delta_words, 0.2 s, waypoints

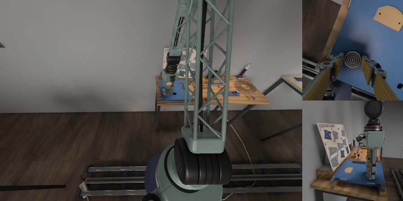R 158 700 686, 0 100 -1, 96 0 29, 52. Base. Camera 774, 0 77 64, 100 0 0

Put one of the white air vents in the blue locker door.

R right 0 tipaway 0 open 6 B500500500
